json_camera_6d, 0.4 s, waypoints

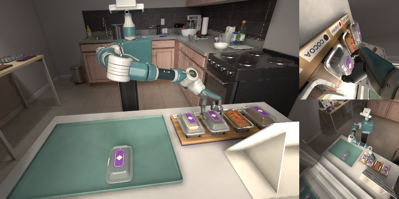R 303 81 734, 9 99 -7, 99 -9 7, 45, tips 14 7 124, 15 88 125, 6 45 64, -10 43 57, -21 41 53. Base. Camera 516, -4 -87 -49
{"arm": {"position": [0.303, 0.081, 0.734], "rotation": [-0.061, 0.077, 0.995, 0.994, -0.088, 0.067], "gripper": 0.045, "thumb": [0.014, 0.007, 0.124], "index": [0.015, 0.088, 0.125], "middle": [0.006, 0.045, 0.064], "ring": [-0.010, 0.043, 0.057], "little": [-0.021, 0.041, 0.053]}, "base": [0.000, 0.000, 0.000]}

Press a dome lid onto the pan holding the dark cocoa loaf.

{"arm": {"position": [0.303, 0.091, 0.740], "rotation": [-0.060, 0.089, 0.994, 0.994, -0.089, 0.068], "gripper": 0.032, "thumb": [0.016, 0.017, 0.124], "index": [0.016, 0.079, 0.126], "middle": [0.006, 0.044, 0.064], "ring": [-0.011, 0.042, 0.057], "little": [-0.021, 0.040, 0.053]}, "base": [0.000, -0.001, 0.000]}
